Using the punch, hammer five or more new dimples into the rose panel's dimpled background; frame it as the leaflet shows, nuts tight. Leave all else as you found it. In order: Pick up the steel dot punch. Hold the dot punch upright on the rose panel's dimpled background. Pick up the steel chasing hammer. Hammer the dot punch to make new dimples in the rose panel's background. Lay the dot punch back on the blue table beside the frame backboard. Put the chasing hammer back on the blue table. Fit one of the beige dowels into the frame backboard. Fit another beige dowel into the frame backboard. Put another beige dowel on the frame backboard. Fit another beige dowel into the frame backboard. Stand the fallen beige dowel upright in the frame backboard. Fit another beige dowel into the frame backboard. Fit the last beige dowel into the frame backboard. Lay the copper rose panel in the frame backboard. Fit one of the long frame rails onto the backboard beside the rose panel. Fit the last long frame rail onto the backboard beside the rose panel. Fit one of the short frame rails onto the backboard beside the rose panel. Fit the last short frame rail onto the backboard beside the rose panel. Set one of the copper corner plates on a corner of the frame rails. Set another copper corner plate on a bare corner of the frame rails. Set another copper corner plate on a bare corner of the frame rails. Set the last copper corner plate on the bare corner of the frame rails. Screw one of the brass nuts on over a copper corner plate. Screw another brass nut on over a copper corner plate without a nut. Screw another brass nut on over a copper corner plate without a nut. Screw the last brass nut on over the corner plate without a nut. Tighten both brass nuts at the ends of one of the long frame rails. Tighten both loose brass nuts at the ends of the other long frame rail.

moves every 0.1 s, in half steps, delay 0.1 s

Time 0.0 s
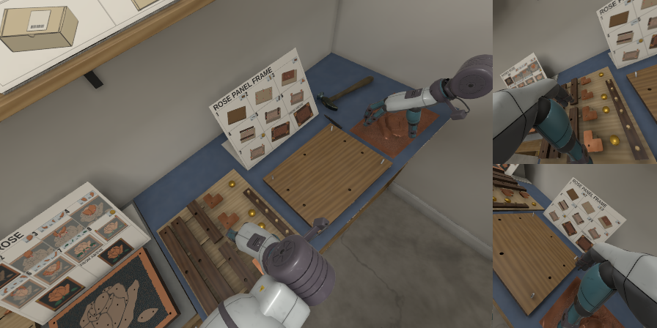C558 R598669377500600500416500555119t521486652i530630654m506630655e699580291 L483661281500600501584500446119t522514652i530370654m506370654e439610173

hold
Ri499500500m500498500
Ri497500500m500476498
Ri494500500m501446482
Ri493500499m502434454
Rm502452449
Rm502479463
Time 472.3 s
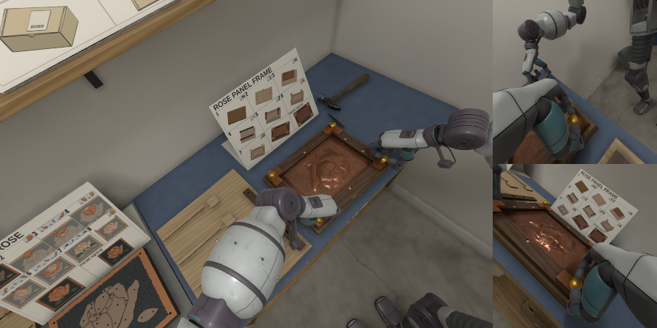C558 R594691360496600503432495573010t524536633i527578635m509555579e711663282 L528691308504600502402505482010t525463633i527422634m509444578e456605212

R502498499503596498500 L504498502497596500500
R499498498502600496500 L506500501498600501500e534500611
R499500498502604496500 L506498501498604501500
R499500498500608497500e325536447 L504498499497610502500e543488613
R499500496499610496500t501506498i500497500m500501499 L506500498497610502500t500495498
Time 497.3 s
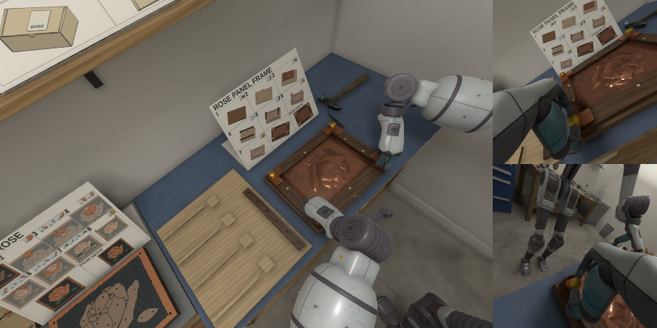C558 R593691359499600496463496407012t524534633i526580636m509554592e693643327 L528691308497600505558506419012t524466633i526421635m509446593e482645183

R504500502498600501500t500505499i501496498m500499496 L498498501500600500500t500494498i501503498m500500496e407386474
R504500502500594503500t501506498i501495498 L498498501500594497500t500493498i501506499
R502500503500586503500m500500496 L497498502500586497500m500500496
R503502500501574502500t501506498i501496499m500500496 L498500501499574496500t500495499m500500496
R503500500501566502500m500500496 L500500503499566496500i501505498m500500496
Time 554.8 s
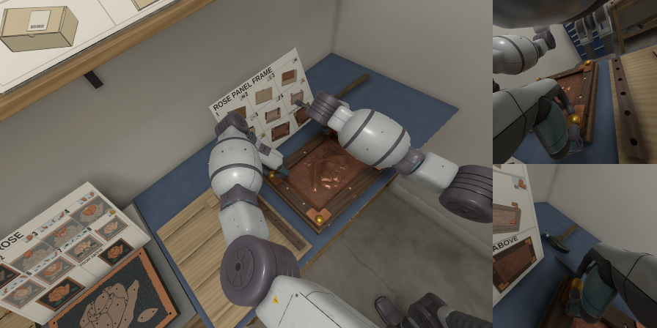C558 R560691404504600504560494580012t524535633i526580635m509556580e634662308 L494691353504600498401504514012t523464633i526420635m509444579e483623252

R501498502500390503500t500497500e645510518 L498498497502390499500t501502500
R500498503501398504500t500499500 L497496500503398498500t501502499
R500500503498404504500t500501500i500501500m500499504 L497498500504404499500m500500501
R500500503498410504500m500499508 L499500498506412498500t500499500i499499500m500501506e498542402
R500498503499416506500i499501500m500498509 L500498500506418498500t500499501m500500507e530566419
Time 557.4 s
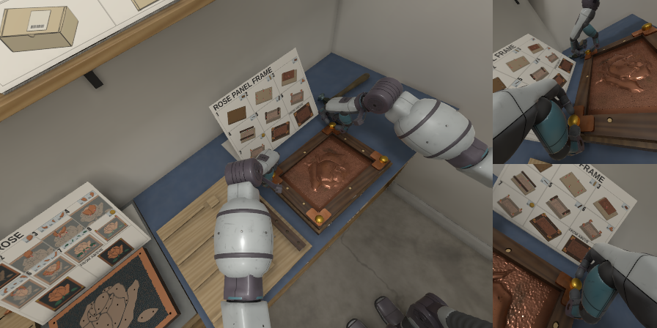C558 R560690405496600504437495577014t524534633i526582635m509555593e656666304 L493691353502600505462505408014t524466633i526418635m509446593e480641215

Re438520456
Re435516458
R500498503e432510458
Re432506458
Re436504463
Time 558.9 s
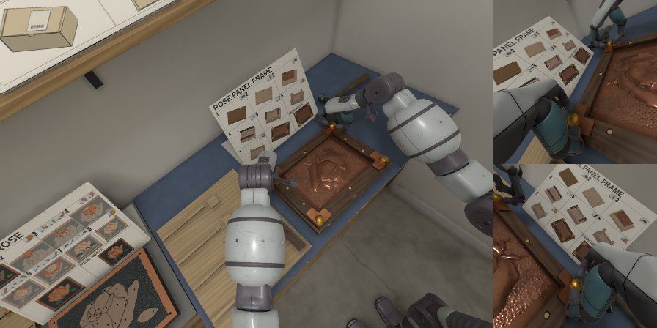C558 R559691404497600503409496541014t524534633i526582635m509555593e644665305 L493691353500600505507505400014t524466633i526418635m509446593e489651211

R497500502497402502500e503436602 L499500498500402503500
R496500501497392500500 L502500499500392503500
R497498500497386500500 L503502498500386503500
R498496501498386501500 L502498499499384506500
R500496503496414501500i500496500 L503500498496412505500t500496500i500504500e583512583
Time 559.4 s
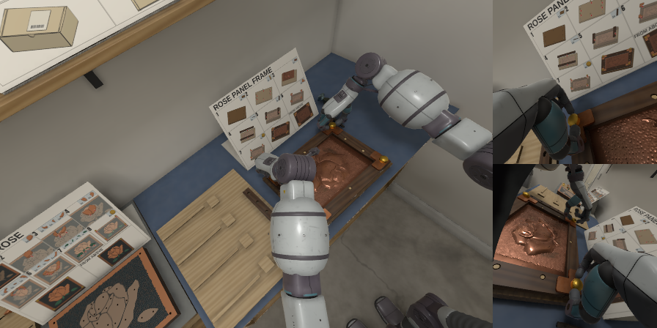C558 R558691404496600499415496448015t525534633i526582635m509555593e638643332 L492691352498600504586504449014t524466633i526418635m509446593e518666226

R500496500497458500500i501495500 L504498499496456505500t500500501i501505500
R500498497499518498500 L497500500498516504500t500501500i501505500
R503502498499576498500t500502499i500499499m500500499e542576439 L497500500500576503500t500499499i500500499
R506498501500608500500t500504499i500499499m500500497 L499498498498610501500t500496498i500502498m500500497
R504496502500616500500t500506498i500497498m500499496 L499496498500616500500t501493498i501504498m500501496e377454414
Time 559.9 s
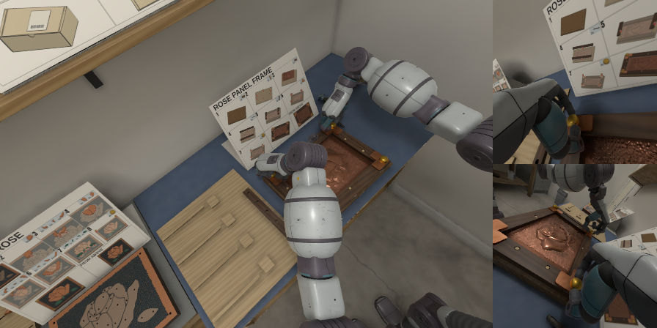C558 R558691404497600497411496454012t524534633i526579635m509555592e641650325 L492691352495600502582505443012t524465633i526421635m509446593e510663220

R504498502501612502500i501496498m500500496 L497496502503610498500
R503500500501602502500t501506499i501495498m500500496e506572394 L497500502502602496500i501506498m500500496
R503500500503594500500t501505499m500500496 L500498503501594494500t500496499m500500496
R503500500503588500500m500500496 L500498503501586494500m500500496
R503500500503582500500m500500496e455536411 L500498503501582494500t500495498m500500496
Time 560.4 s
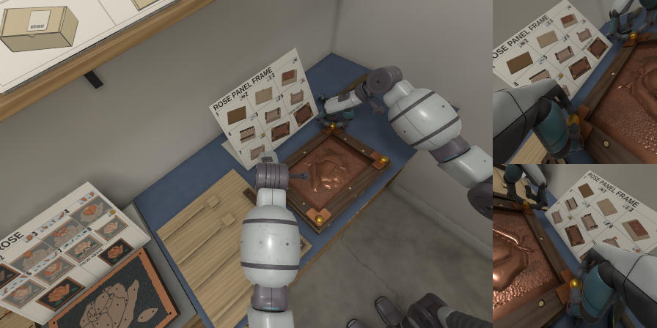C558 R559691404496600501412496546009t524537633i527578634m509554586e642667300 L493691353498600504501504400009t524463633i526422635m509446586e484646212

R502500499503580500500m500500496 L500498503501580494500m500500496
R502500499503580498500m500500496e449516433 L500498503502580496500
R502500499503580498500e467508458 L500498503500580497500m500499497e494474559
R500500497502580499500m500501497e488502487 L501498504500580497500
R500502497502582499500e489496505 L502500503498580497500
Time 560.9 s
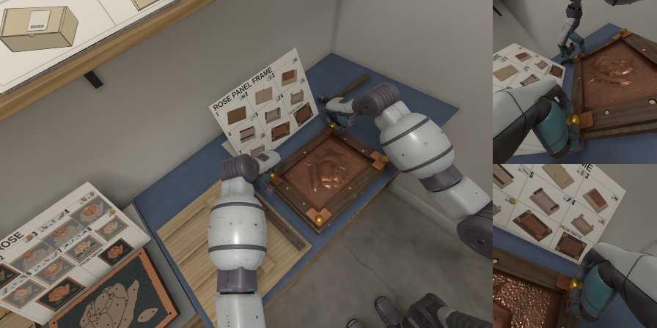C558 R560691404498600504467496594009t524537632i526578634m509555580e631671286 L493691353502600504433504426009t524463632i526421635m509446581e479636225

R500500497500582497500e480488517 L502498503499582498500t500495499i501506498m500499498
R499500496500584497500e470480530 L504498502499586498500
R498500497500590497500e461472546 L504498502497592500500
R498502497500596497500e458460565 L504498502497596500500
R498502497500600497500e451446578 L504500502497600500500
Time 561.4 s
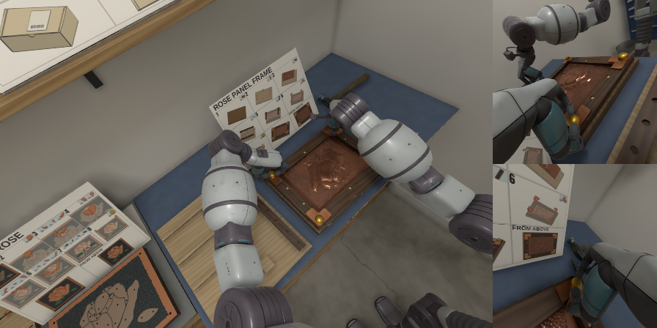C558 R560691403501600504544496589009t524538632i526579635m509556578e623665296 L494691353505600501400505497010t524463633i526422635m509444578e484625252

R498500497500600497500i501495499e439436576 L506498501498600501500t501496499i501504498
R499498498498568497500t500501500i500498500e457450556 L506498501498568501500t500498500i500502500
R499498498498524497500t500499500i500501500e491478531 L503498500497524502500t499500500i500499500
R500500500499464498500 L500498500497464502500t499500500
R502498503500410500500t500499500i500501500e615542498 L498498501498412501500t500501500i500499500
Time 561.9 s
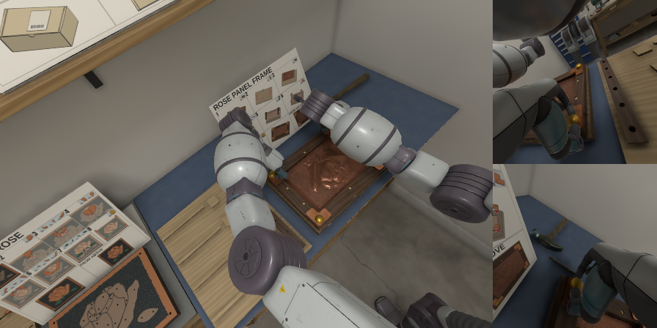C558 R559691403505600503584495554011t524537632i526580635m509556578e620657308 L494691353504600498412505548011t524464633i526421635m509444578e489619264

R504498502500388503500t500499500i500501500 L499498498500388500500i500499500
R503496500500384503500t500498500e654524511 L497496500502384499500t500502500i499498500
R501496502501390504500 L497498500504388499500t500502499
R502498503501396504500 L497498500504394499500i500499500
R500500503499402506500e619476537 L496498498504404499500t500500499i500499500m500501503
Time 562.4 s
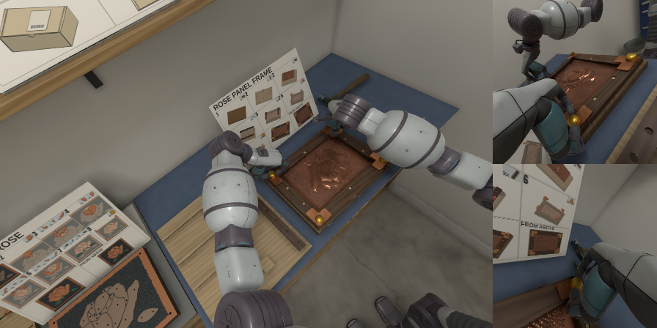C558 R560691404502600505500495600014t524534632i526582635m509556578e656662311 L493691353503600501412503452015t524467633i526419635m509444578e479634231

R500498503499410506500 L498498497506412498500t500499500e502542404
R500498503498416504500m500499503 L499500498506416498500i500499500m500501507e521552420
R500498503498420504500i500501500m500499507 L500502497504418499500m500500507
R500498503498420504500 L499500498503420500500i500499500m500500508
R499498506496420505500t500500501m500500507 L499498498503420500500m500500507e546550469
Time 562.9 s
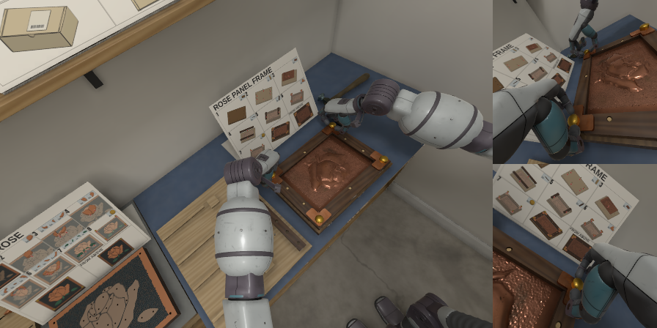C558 R559691404499600504427496568014t524534632i526582635m509554583e677650325 L493691353501600504474504403014t524466633i526418635m509446586e483645213

R499498506496422505500i499500500m500500506 L502500499501420502500
R500498503498422504500m500500506e490458544 L502502499501420502500
R497498502497420502500 L502498499502420503500m500500501
R497498502497418502500m500500503 L500500497501416504500
R497496502498414501500 L500500497500412503500
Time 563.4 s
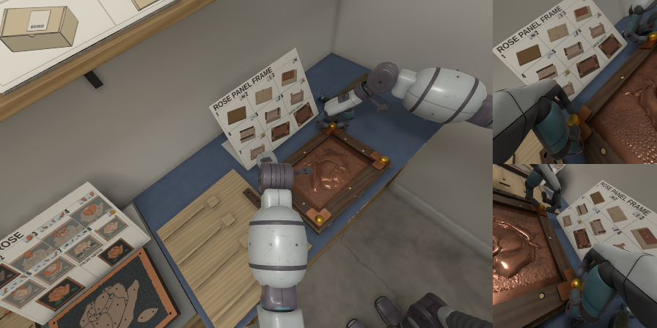C558 R559691404496600500400496501014t524534633i526582635m509554592e673638337 L492691352499600505546505412014t524466633i526417635m509446592e503660214

R496498501498408501500 L502500499500408503500
R496498501497402500500 L503498500498402504500e587522582
R496496501497410500500t500502500i500498500 L504500499498410504500t500498501i500502500e567506585
R496496501499446498500t500505500i501495500 L503498500498444504500t500496501i500505500
R497498500499492498500 L502500499497490502500
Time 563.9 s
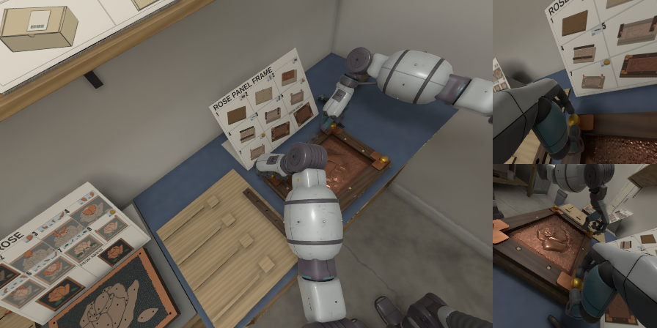C558 R558691404496600496431494428012t524535633i526581635m509554593e649626347 L493691352496600503596505473013t524465633i526418635m509446592e523666231

R500498497499546498500t500500499i500501500 L499498498498546501500t500501500i500500499
R502496499500586497500t500502499i500499499m500500498 L497498500498586501500t501499499i500501499m500500499e413482422
R503498498500596500500t501504498i501497498m500499496 L497498500500596500500t501496498i501503498m500500496
R500496500501592502500t501505498i501495498e595552450 L496496501502592499500t501495497i501505498
R500500500501588502500t501506498i501494498m500500496e573552447 L498500501502590496500m500500496
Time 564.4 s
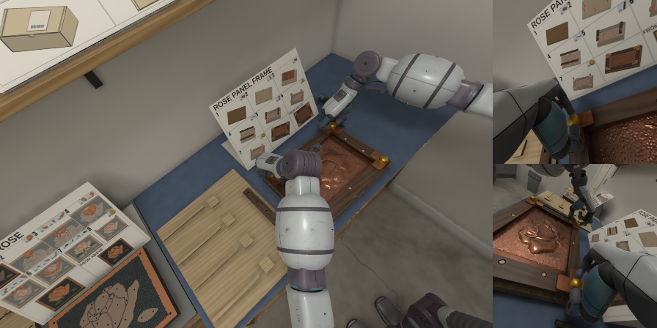C558 R559691404497600498403497476010t524536633i527579635m509554590e669637339 L493691352495600503567505426010t524464633i526421634m509446590e504660216

R501502502501584502500m500500496 L498502501502586496500t500495499i500505499m500500496
R501500502502580503500m500500496 L500500503502580496500m500500496
R502500499502580503500t501506498m500500496 L500500503502580496500i501505499m500500496
R500502497501580502500m500500496 L500502503502580496500m500500496
R500502497502580499500m500500496e477556445 L497502502499580496500t501494498i501505498m500500496
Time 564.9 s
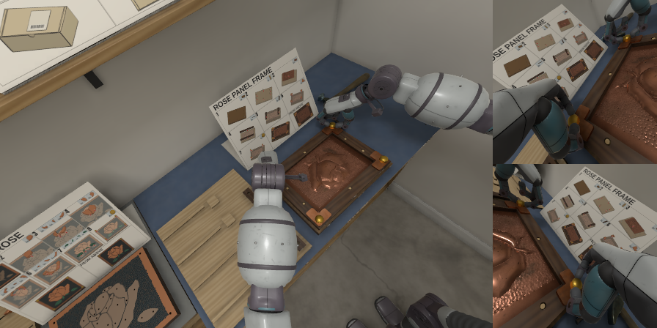C558 R559691404496600501414496551008t524537633i527578634m509554584e678648327 L493691353498600505496505400009t524463633i526422635m509446584e483645211

R500502497502580499500 L500502503499580496500
R502502499502580499500m500501497 L500502503500580497500m500499497
R502500499503580498500 L501502504500578497500
R502502499502584496500 L502502503499584498500
R500502497502594496500 L502502503499594498500
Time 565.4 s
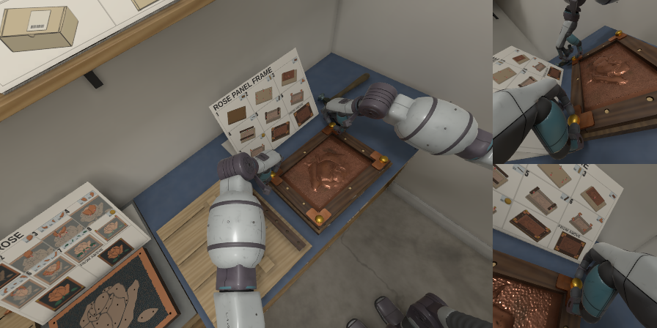C558 R560691404498600504471496596009t524538632i527579635m509555579e661661313 L493691353502600504430505429009t525463633i526422635m509445579e478635226

R500502497502602496500e376516467 L502502503498602497500
R499502498502608496500 L504502502497608500500
R499500498501614494500 L507502502497614500500
R498500497499616496500e347460501 L506502501497616500500
R498500497501600494500t500503499i500497499m500501500 L506500501496598501500t500497499i500503499
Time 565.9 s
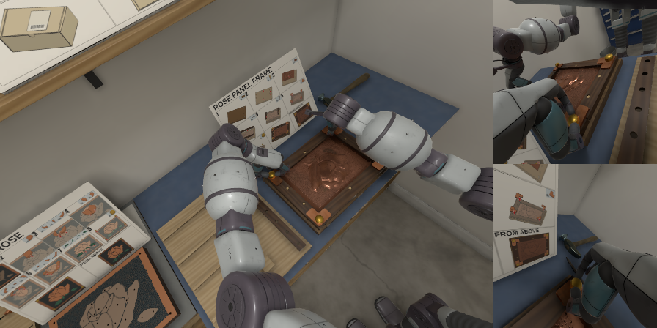C558 R560691403502600503564496577009t524537633i527578634m509555579e625659307 L494691353505600500402505520009t524463632i526422634m509445579e487621260

R498500497501556494500t500501500i500499500m500501500 L506500501497556502500t500499500i500501500
R500500497499502496500t501500500i500501500m500499500 L504500499498502501500t500501500i500499500
R503500500500440497500t500499500m500499500 L502500499498440501500
R501500502500400500500t500499500i500501500e629544497 L498502501498398501500t500501500i500498500e452550397
R503498500501384502500t500499500i500501500 L497500500500386500500i500498500
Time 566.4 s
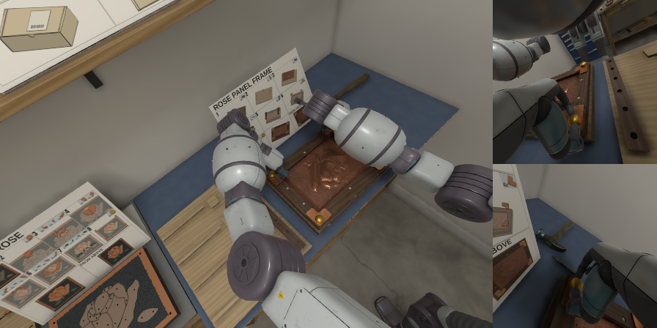C558 R560691403504600503568495573011t524536633i526580635m509554579e630661308 L494691353504600498403505524011t524464633i526421634m509445579e486624256

R501496502500384503500t500498500i500501500 L497496500503386500500t500501500i499498500
R501498502500392503500e641498523 L499496498504392499500i500498500
R501500502501398504500t500499500 L499498498505398496500t500501499i500499500
R501500502499406506500 L499500498505406496500
R501502502498414504500i500501500m500500504 L500502497504414499500e512550412
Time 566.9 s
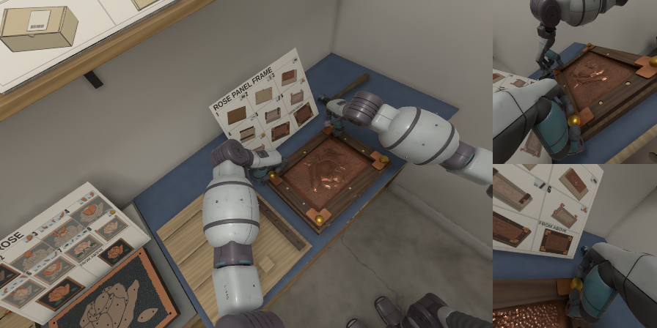C558 R560691404501600506475495597014t524534633i526581635m509554579e664660315 L493691353503600502427503432014t524466632i526418635m509445579e478636224

R500500503498426504500m500500507 L499498498504426499500t500500501m500501504
R500500503498458504500 L500500500504458499500m500501508
R500498503m500500505 L498498501503486500500m500502509
Ri499500500m500500505 Lm500500508
Rm500500505
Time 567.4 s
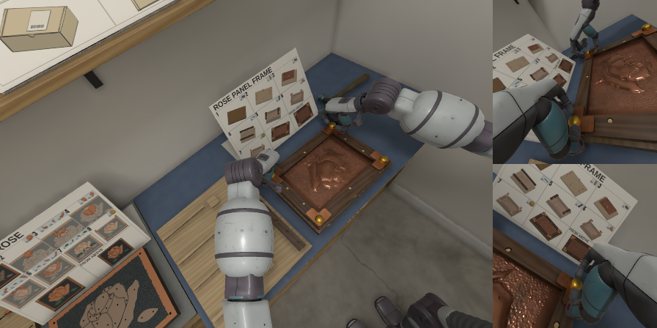C558 R560691405498600504437495578014t524534633i526582635m509554587e673654320 L493690353502600505462505408014t524466633i526418635m509447587e481641215

Rm499500504
hold
Re492510489
Rm500500501e474526472
Re462536458
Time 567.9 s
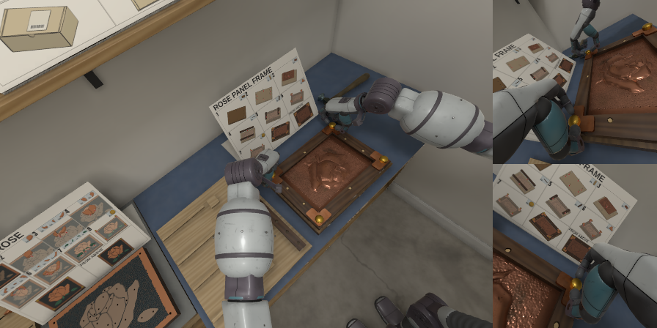C558 R560691404497600504437495578014t524534633i526582635m508554592e671657318 L493691353502600505462505408014t524466633i526418635m509446591e481642215

Re454536454
R500498500e451532454
Re450530455
Re447528455 Lm500500501
R500502500e445524456
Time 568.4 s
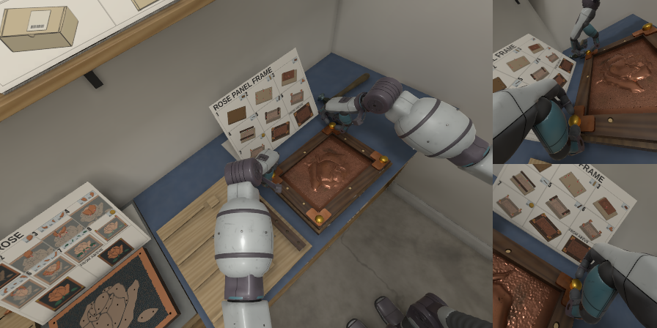C558 R559691404497600503437495578014t524534633i526582635m508554592e658666305 L493691353502600505462505408014t524466633i526418635m509446591e481642215

R500500503502500499500e446520460
R500502500e466512473
Re487504489
hold
Li500499501m500500501
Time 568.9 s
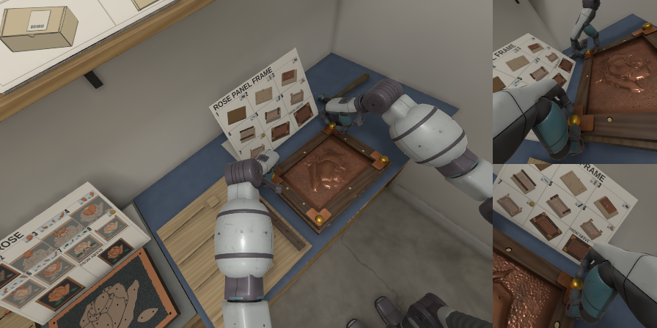C558 R559691404497600504437495578014t524534633i526582635m508554592e650668300 L492690353502600505462505408014t524466633i526418635m509446591e481641215

hold
hold
R498498501500476500500 L499500498500476500500e512518486
R498500501500444500500 L499502498500444500500
R502500503501426502500 L503502498500426500500
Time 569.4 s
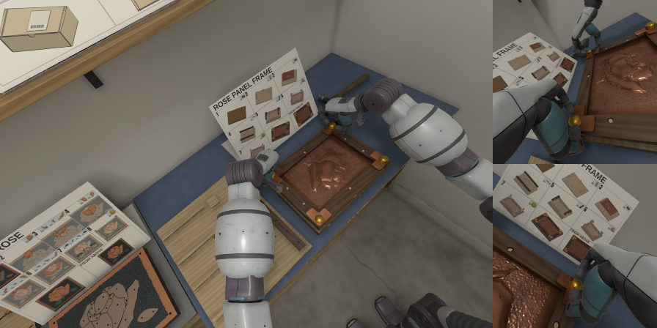C558 R559691404497600504428496569014t524534633i526582635m508554592e655666305 L492691353502600505474505404014t524466633i526417636m509446592e483645213

R502498503500418503500e533452575 L502498499501418502500
R500500503498412501500 L500500497500412503500
R497500502497406500500e487438584 L500500497500406503500
R498502501496398501500 L502502499500398503500
R496500501496392501500 L502502499500390503500
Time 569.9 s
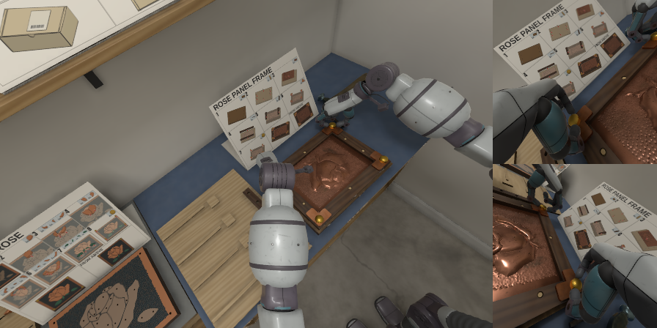C558 R559691404496600501400496495014t524534633i526582635m508554592e656651326 L492691352499600504552504415014t524466633i526417636m509446592e504661215

R496498501498388501500 L503498500499386506500
R497496500497398500500i500498500 L504498499499398506500t500498500i500503500
R499498498497438500500i501495500 L504498499498440504500t500499500i500505500
R500498500497492500500 L500498500498492504500i500505500
R502500496498552497500t500501500i500499500 L497500500498552504500t500499500i500501499e448494456
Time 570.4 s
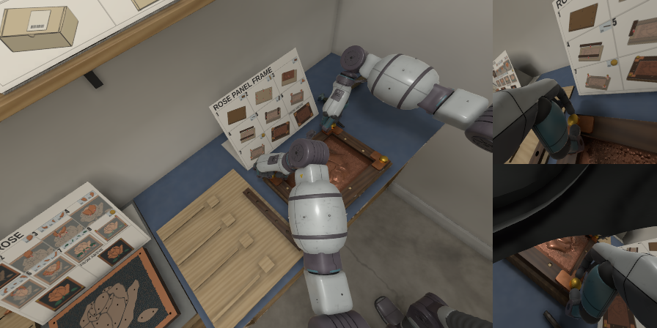C558 R558691404496600497433495426013t524534633i526580635m508554592e641635340 L493691352496600502597505475012t524465633i526421636m509446592e524666230

R504498499499594498500t500503500i500499499m500500498 L497498500498594501500t500496499i500502498m500500498
R506498501500608500500t500506499i500497498m500500496e584592419 L499498498500606500500t501494498i501504498m500501496e389468413
R504496502501606502500i501496498 L498496501502606499500t500494498
R503498500501600502500t501506498i501494498m500500496 L497498502502602496500t500494498i501506498m500500496
R503500500501596502500t501506498m500500496e526564414 L497498502502596496500m500500496
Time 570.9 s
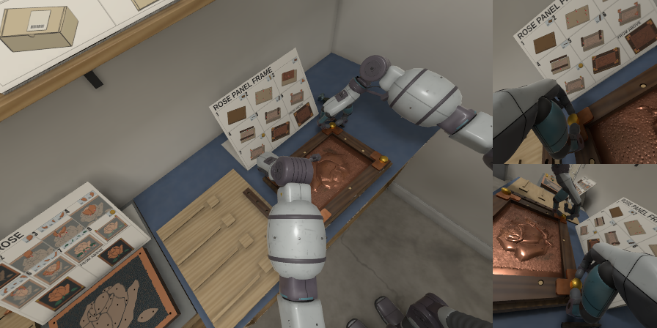C558 R559691405496600499400496502010t524536633i526578634m508554589e659655322 L492691352496600503546505411009t525463633i526421635m509447589e498657213

R504502499503592500500t501506498m500500496 L498498504502592496500m500500496
R503502498503586500500m500500496 L500498503502586496500m500500496
R502502499503584500500m501500496e459548421 L500498503501584494500m500500496
R502502499503584500500m501500496 L500498503501582494500
R502502499502582499500 L500498503499582496500m500499497
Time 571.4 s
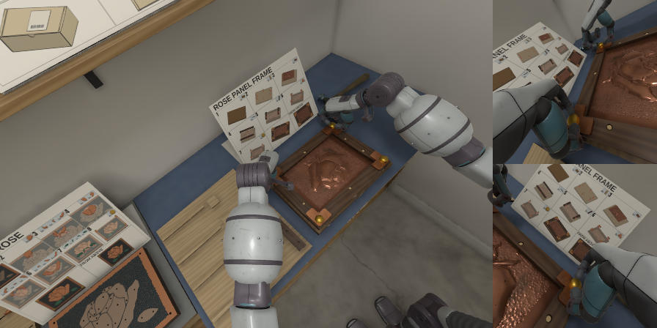C558 R560691404496600503433496574008t524537633i526578634m509554582e652668301 L493691353500600504466504406008t524463633i526421635m509446582e480641216

R502502499502582499500m500501497 L501498504500584497500
R502502499503586498500 L502498503500586497500
R500502497502592496500e399498457 L502498503499590498500m500499498
R499504496499594496500e422482495 L502498503497592500500
R498504497499594496500e445472533 L504498502497594500500
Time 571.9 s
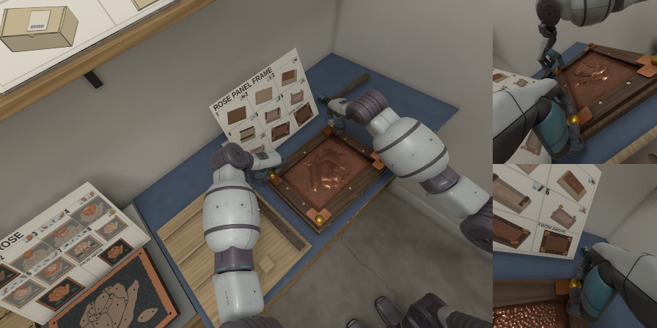C558 R560691404499600504508496600009t524537633i526578634m509555579e629669290 L493691353504600503409505459009t524463633i526421635m509445579e481631238

R498502497500596497500e450462554 L505498504497596500500
R496502495500600497500e450448574 L504498502497600500500
R496502498499602496500t501504499i500496499m500501500e445434585 L504496502497602500500
R499502498499574496500t500502499i500498499e454446563 L504498502497576502500t500498499i500502499
R499502498498534497500t500499500i500499500m500499500 L503498500497534502500t500500499i500499500
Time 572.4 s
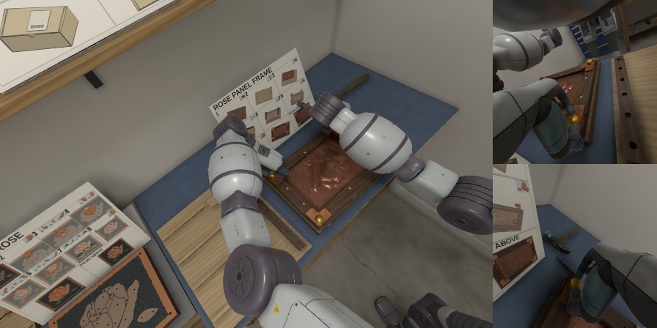C558 R560690403504600504582495557009t524538632i526578635m509556578e616657306 L494691353505600499411505545010t524463633i526422635m509444578e491618266

R500502500499476498500i500501500m500499500 L502496499498474501500t500501500
R502500503500420500500t501499500e602540497 L498498501498420501500i500499500
R504502502500390500500t500498500i500501500 L497500500498390501500t500501500i500499500
R504498502498384501500t500498500i500501500e653530509 L497496500500384500500t500502500i500498500
R503498500500388503500t499498500 L497496500504388499500
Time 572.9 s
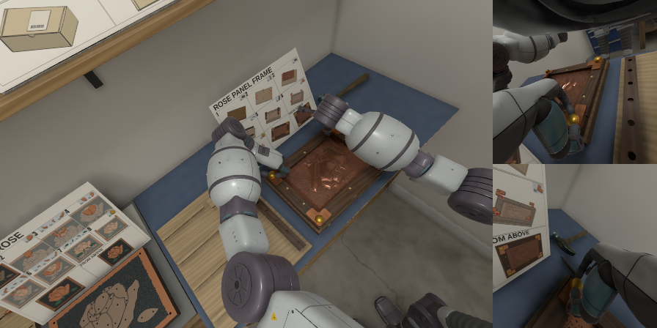C558 R560691404504600505543494590012t524535632i526580635m509555579e640663307 L494692353504600499400504494012t524465633i526420635m509444578e483628246

R501498502501394504500 L497498500504394499500
R500500503499402506500t500500501i500501500m500500502e622480535 L496498498504400499500m500501503
R500500503498410504500t500501500 L499498498506410498500i500499500m500501505e501544400
R501500502498414504500m500499504 L500500497506416498500m500500507e525558419
R501500502498416504500t501500500i500501500m500500507 L500502497504416499500m500500508
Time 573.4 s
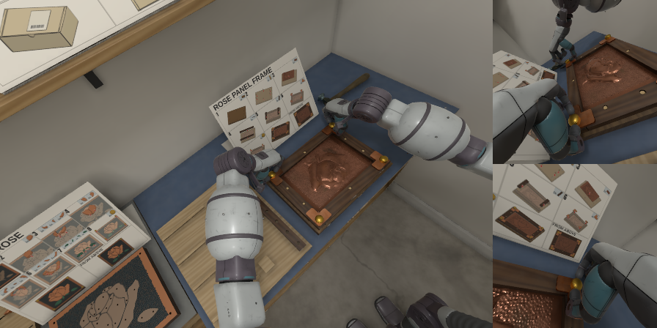C558 R559691404500600505454495589014t524534633i526582635m509555580e670657318 L493691353502600503444504417014t524466633i526418635m509446582e481641218

R501500504498418504500m500500507 L499500498503416500500m500500507e537550448
R498496504498418504500m499500507 L500496500503418500500m500500506
R500500503498418504500m499500505 L502500499503418500500m499500504
R500500503497418502500m500500504e491456549 L502502499502418503500
R498498504497418502500m500500503 L502500499502416503500
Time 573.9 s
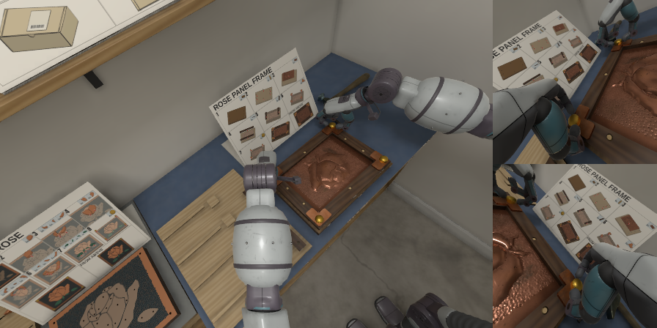C558 R559691405497600503405496532014t524534633i526582635m508554590e677643332 L492691352500600505517505402014t524466633i526418635m508446592e495655211

R496498501497414502500e452452553 L502498499500414503500m500500501
R496498501497412502500 L502498499500412503500
R497498502497410500500 L502498499500410503500
R496502498497406500500 L503500498498404504500e587522578
R496496498497410500500t500502500i500498500 L504498499498410504500t500498500i500502500e570506582
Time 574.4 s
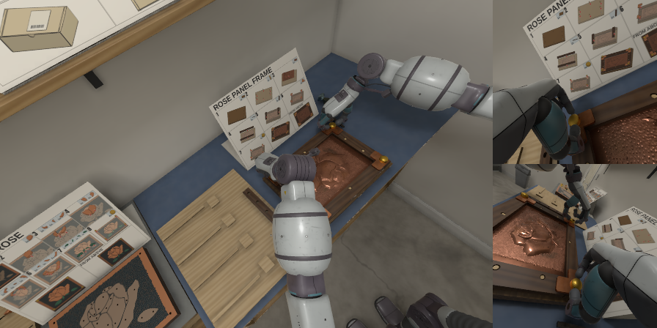C558 R559691404496600498412496453014t525534633i526582635m508554593e658631345 L492691351497600503583504445014t524466633i526418635m508446593e519666225

R497496500499442498500t499505500i500496500 L503498500498442504500t500495500i500505500
R497498500499488498500i500496500 L501500502498486504500
R502502499499542498500t500499500i500501500 L500500500500542503500t500501500i500500499
R503498500500582497500t500501499i500499499m500500499 L497498500500584500500t500499499i500501499m500500498e416488423
R503498498500596500500t501504498i501497498m500499496 L496498498500596500500t501496498i501503498m500501496
